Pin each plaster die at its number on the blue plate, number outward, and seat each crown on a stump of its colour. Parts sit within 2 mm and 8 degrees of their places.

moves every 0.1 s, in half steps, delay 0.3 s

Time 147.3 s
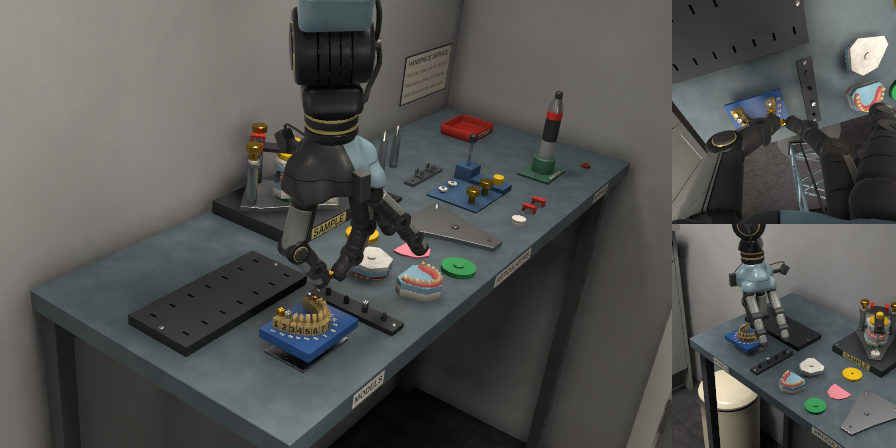C527 R505623465509599506579489560005t500483676i530614665m500512678r470614666e511455403

hold
hold
R500502500
R501504501
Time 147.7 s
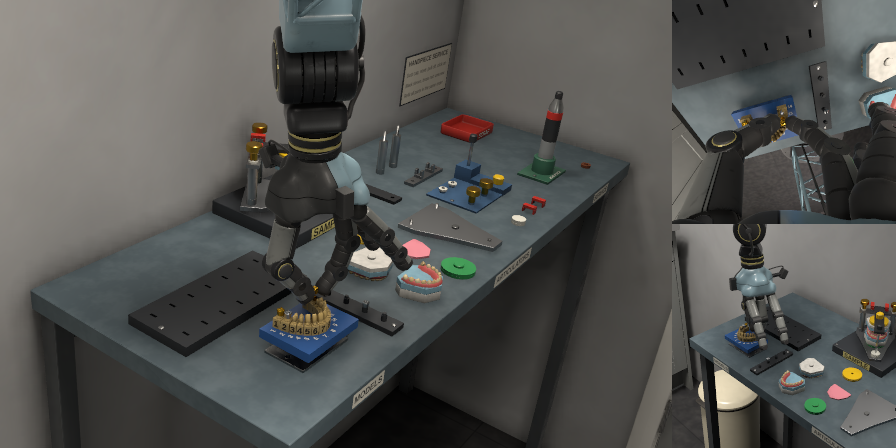C527 R504627464508599506579490560005t500483676i530613666m500512678r470614666e510457404

R503506500
R501506501
R500508500
R500508500
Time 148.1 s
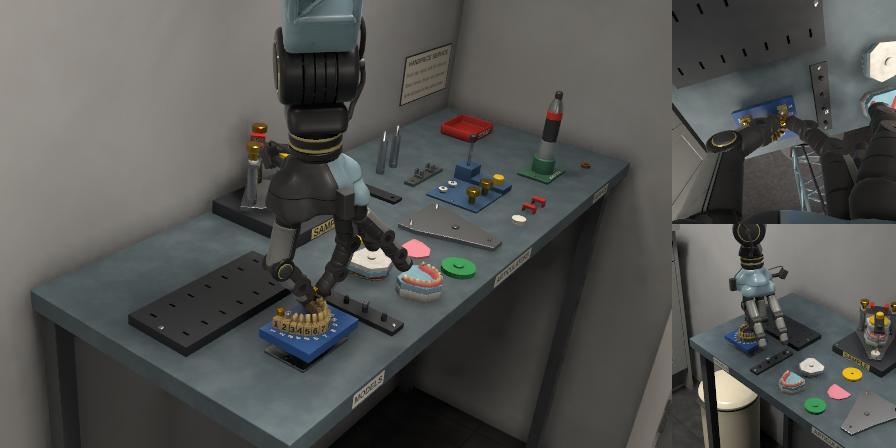C527 R505627465508600506579490560005t500483676i530613666m500512678r470614666e510458405

hold
hold
R500500500
hold
